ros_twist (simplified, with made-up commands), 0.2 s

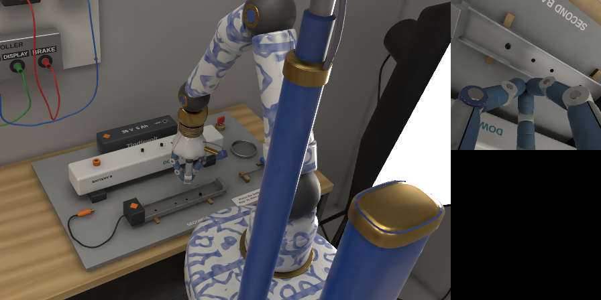R 400 39 916, 0 0 -100, -6 100 0, 3, tips 0 -9 146, 8 5 146, -8 5 147. Base. Camera -475 548 1797, 65 -46 -61, -50 -86 11

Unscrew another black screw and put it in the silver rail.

twist: {linear: {x: -0.056, y: 0.011, z: -0.081}, angular: {x: 0.00, y: 0.00, z: 0.00}}
gripper: {position: 0.000}
thumb: {thumb_x: 0.000, thumb_y: 0.000, thumb_z: 0.000}
index: {index_x: 0.000, index_y: 0.000, index_z: 0.000}
middle: {middle_x: 0.000, middle_y: 0.000, middle_z: 0.000}
cmd_vel: {linear: {x: 0.000, y: 0.000}, angular: {z: 0.00}}
